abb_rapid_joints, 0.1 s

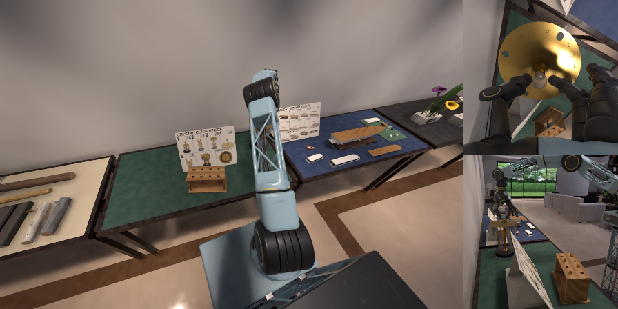R joints 16 60 -30 53 27 74 126, 844 -415 300, -1 1 -100, -97 -25 1, 31, tips 0 -29 176, 30 94 176, 0 25 177, -30 96 176. Torso joints 664. Base. Head -22 48. Camera 13 173 964, 62 -25 -74, -38 -93 0
MoveAbsJ [15.5,59.7,-29.8,52.7,26.6,74.0,125.8], vmax, fine, tool0;
g_MoveTo 31.3;
Set_thumb [0.0,-29.4,175.7];
Set_index [30.3,94.3,176.2];
Set_middle [0.0,25.2,177.5];
Set_ring [-30.3,95.7,176.3];
Set_torso [663.7];
Set_base [0.0,0.0,0.0];
Set_head [-22.1,48.0];

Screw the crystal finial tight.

MoveAbsJ [17.3,59.0,-25.6,52.5,22.8,73.5,105.0], vmax, fine, tool0;
g_MoveTo 32.6;
Set_thumb [0.0,-29.7,175.6];
Set_index [30.3,97.7,174.7];
Set_middle [0.0,25.7,177.4];
Set_ring [-30.3,99.2,174.8];
